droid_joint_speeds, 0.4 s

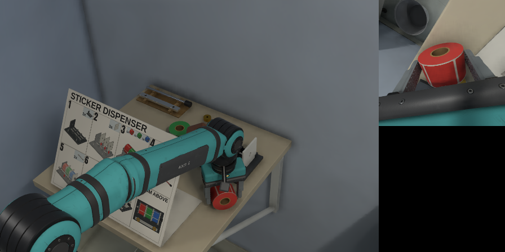R joints 18 -11 122 1 68 -53, 497 -139 853, 1 1 -100, -57 82 0, 79. Base. Camera -402 -466 1946, 69 32 -65, 38 -92 -5

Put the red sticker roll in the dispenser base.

[-0.01, 0.00, 0.00, -0.01, 0.00, 0.01, 0.64, 0.000, 0.000, 0.000]
